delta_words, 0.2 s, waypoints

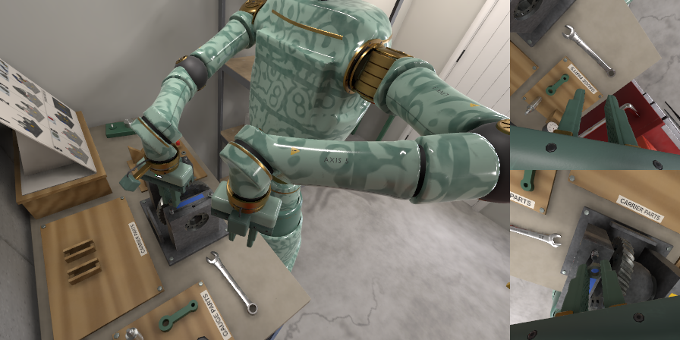R -156 485 386, 0 100 0, -95 0 31, 16. L 21 424 257, 0 100 1, 95 0 -31, 27. Base. Camera 1501, 8 68 73, 99 -11 0

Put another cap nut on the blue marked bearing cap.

R left 1 down 2 away 1 tipaway 0 close 16 L away 1 B500500500
